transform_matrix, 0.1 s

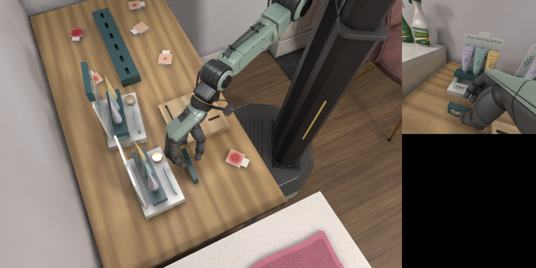R 321 406 69, -18 41 -89, 89 45 3, 32, tips 20 31 149, 31 81 150, 8 82 150, -13 48 79. Base. Camera 249 795 934, 5 -48 -88, -100 -10 0
matrix: -0.413 0.892 -0.181 0.321 0.791 0.450 0.414 0.406 0.451 0.028 -0.892 0.069; gripper: 0.032; thumb: 0.020 0.031 0.149; index: 0.031 0.081 0.150; middle: 0.008 0.082 0.150; ring: -0.013 0.048 0.079
base: 0.000 0.000 0.000

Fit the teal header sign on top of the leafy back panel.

matrix: -0.413 0.893 -0.181 0.322 0.791 0.450 0.414 0.406 0.451 0.028 -0.892 0.063; middle: 0.008 0.081 0.150; ring: -0.013 0.048 0.080
